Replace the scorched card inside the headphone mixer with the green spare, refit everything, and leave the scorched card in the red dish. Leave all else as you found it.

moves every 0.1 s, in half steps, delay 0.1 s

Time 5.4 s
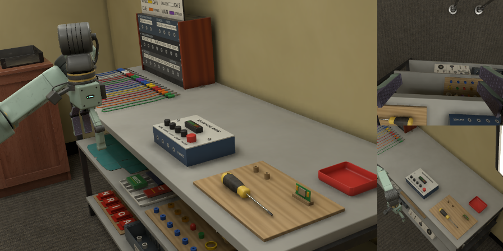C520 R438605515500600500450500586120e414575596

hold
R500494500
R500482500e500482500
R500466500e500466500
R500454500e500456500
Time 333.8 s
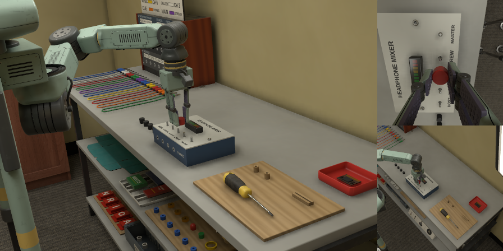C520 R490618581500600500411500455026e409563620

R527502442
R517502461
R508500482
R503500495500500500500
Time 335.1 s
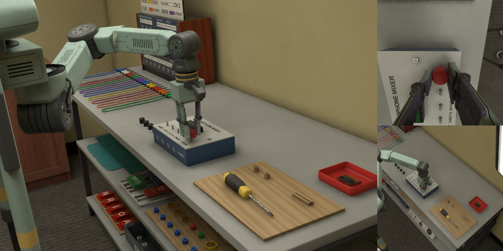C520 R495623571500600500411500455026e419563620

hold
hold
hold
R500508502
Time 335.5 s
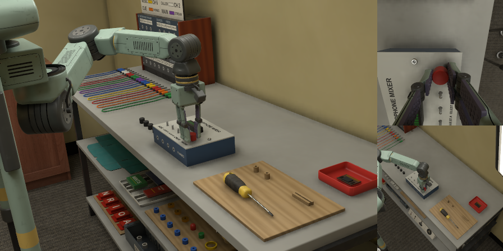C520 R495625571500600500411500455026e419564620

R500516502
R500520502
R500522502
R500524502
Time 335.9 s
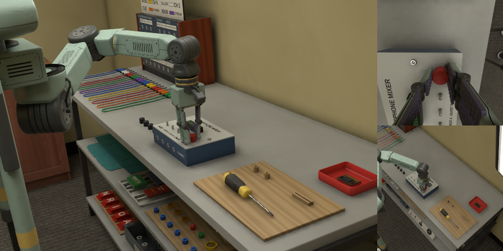C520 R495626571501600500411501455026e419564620

hold
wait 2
R500516502
R500508502
R500502502
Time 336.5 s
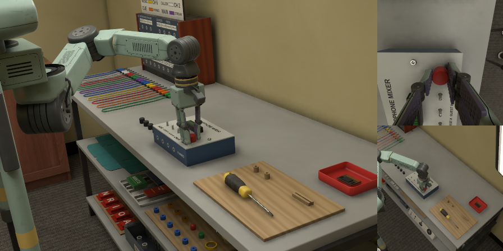C520 R495626571501600500411501455026e419564620

R500498502
R500496502
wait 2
R500496502500500502518
hold
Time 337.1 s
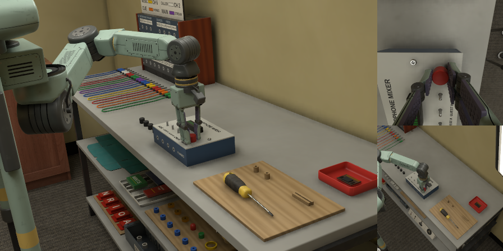C520 R495626571501600500411501455026e419564620

hold
hold
hold
hold
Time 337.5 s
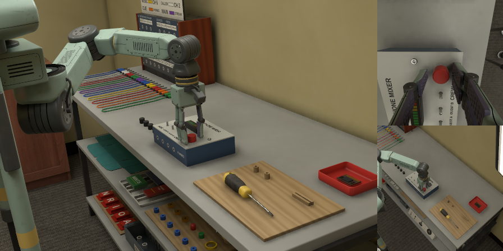C520 R495626571500600501411500455044e419564620

hold
hold
R500482502
R497462507
R486448528
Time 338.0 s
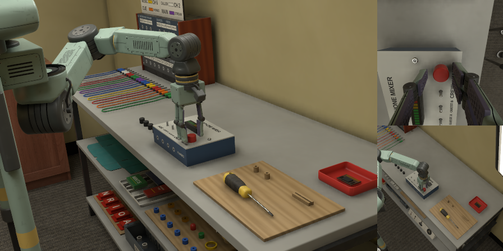C520 R495622572500600501411500455044e418562619

R473450552498500500492
R464470574
R458496590500500500500
R455510595
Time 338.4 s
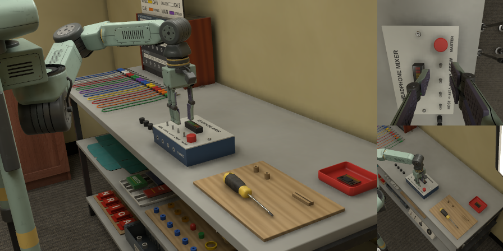C520 R487615587500600500411500455036e404563620

R455512595
R454512593
R453512595
R453512597
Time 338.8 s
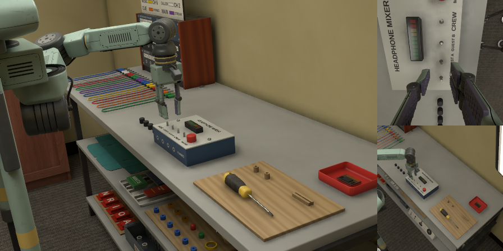C520 R478617605500600500411500455036e392567620

R453512595
R453516595
R456522591
R464542574
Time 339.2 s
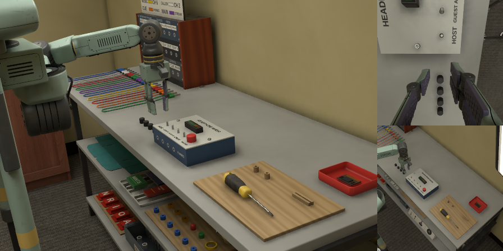C520 R467621628500600499411500455036e378574618

R476560553
R487558530
R495544512
R500522500
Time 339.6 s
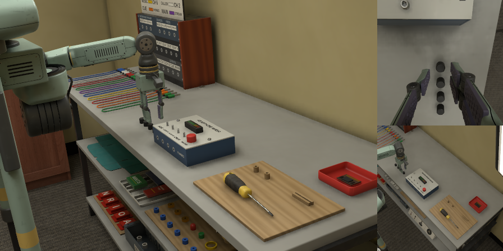C520 R463633636500600500411500455036e375580618

R501508498
hold
R500500500
R500502500
R500510500
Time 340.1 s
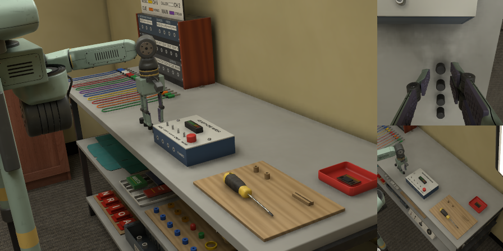C520 R463634635500600500411500455036e375580618

R500522498
R500528498
R500528500
R500522500
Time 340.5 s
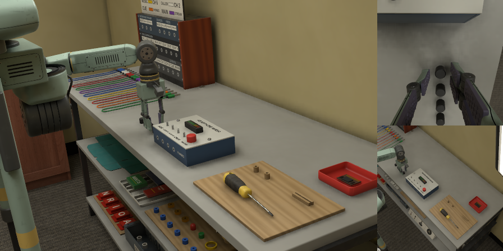C520 R463639635500600500411500455036e374582618

R500514500
R500508500
hold
hold
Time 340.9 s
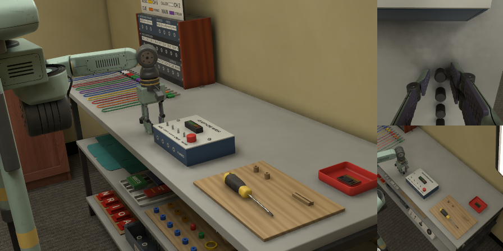C520 R463641635500600500411500455036e374584618

R500498500500500500474
hold
R500500500
hold
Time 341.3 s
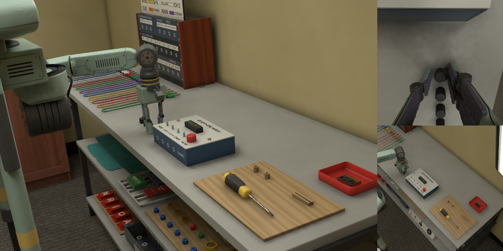C520 R463641635500600500411500455025e374584618

hold
hold
hold
hold
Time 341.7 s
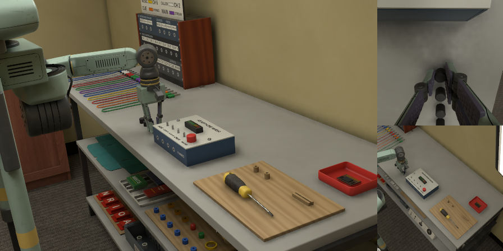C520 R463641635500600500411500455018e374584618

hold
hold
R500482500
R501462498
R505436488
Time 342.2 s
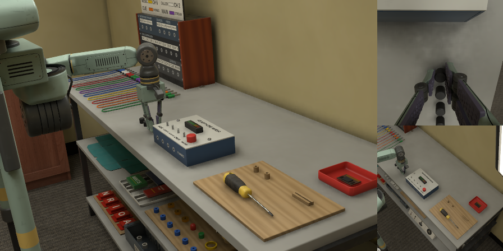C520 R463637635500600500411500455018e374582618

R511420477
R522424454
R533438432
R542460418
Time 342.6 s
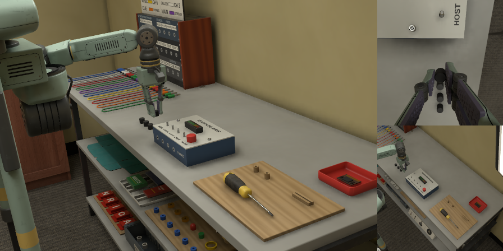C520 R468621626500600501411500455018e379573618

R544478409
R544486407
R545488405
R546488407
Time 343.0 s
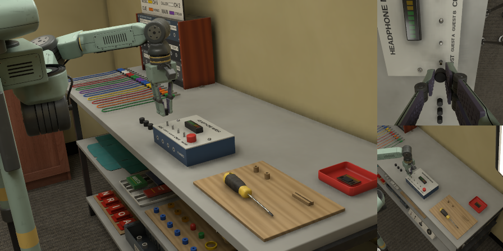C520 R476618608500600501411500455018e386569620

R547490405
R544490409
R539494421
R526508446
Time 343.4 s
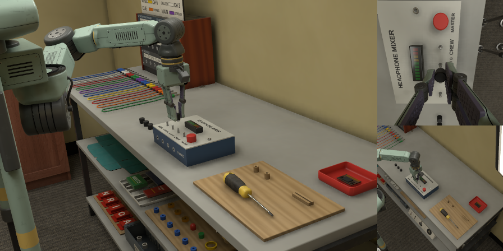C520 R487615587500600501411500455018e404563620

R514520472
R504518491
hold
hold
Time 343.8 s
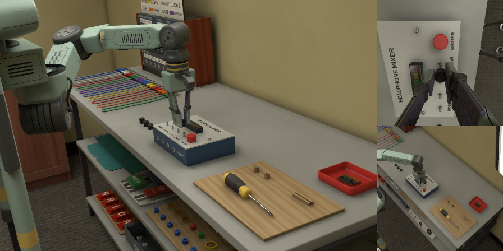C520 R489618583500600500411500455018e407564621

hold
hold
R503510497
R506522492
R504524493
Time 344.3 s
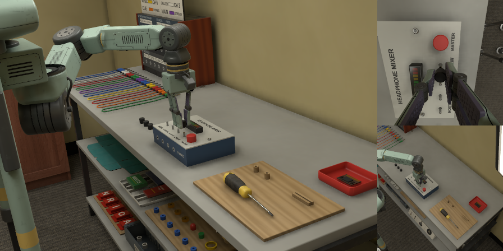C520 R490621582500600500411500455018e408564621

R501518498
R500514500
R500516500
hold
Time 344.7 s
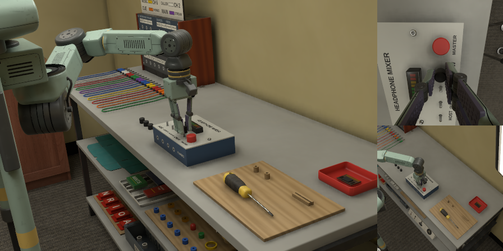C520 R490624582500600500411500455018e409566621

R500506502
hold
hold
R500508500
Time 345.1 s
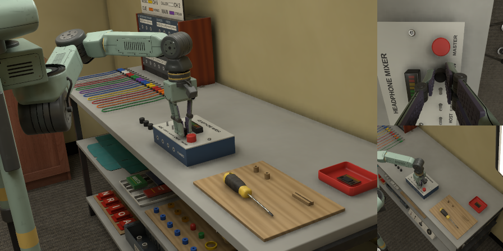C520 R490625582500600500411500455018e409566621

R500516500
R500520502
R500522502
R500524502
